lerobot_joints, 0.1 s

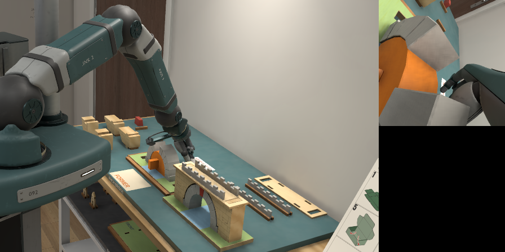R joints -97 64 83 -11 -39, -10 682 43, 35 27 -90, -60 80 0, 38, tips 15 11 125, 15 83 125, 6 44 74. Torso joints 731. Base. Camera 914 -561 732, -57 75 -35, 78 62 7
{"j1.pos": -96.7, "j2.pos": 63.7, "j3.pos": 82.8, "j4.pos": -10.7, "j5.pos": -39.5, "grip.pos": 39, "thumb_x.pos": 14.9, "thumb_y.pos": 10.6, "thumb_z.pos": 124.6, "index_x.pos": 15.0, "index_y.pos": 83.0, "index_z.pos": 125.5, "middle_x.pos": 6.5, "middle_y.pos": 43.6, "middle_z.pos": 74.2, "t1.pos": 730.8, "forward.pos": 0.0, "left.pos": 0.0, "turn_left.pos": 0.0}

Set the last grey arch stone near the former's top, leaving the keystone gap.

{"j1.pos": -96.5, "j2.pos": 64.8, "j3.pos": 81.8, "j4.pos": -10.8, "j5.pos": -39.4, "grip.pos": 40, "thumb_x.pos": 15.0, "thumb_y.pos": 10.4, "thumb_z.pos": 124.6, "index_x.pos": 15.0, "index_y.pos": 83.1, "index_z.pos": 125.5, "middle_x.pos": 6.4, "middle_y.pos": 43.6, "middle_z.pos": 74.0, "t1.pos": 730.8, "forward.pos": 0.0, "left.pos": 0.0, "turn_left.pos": 0.0}
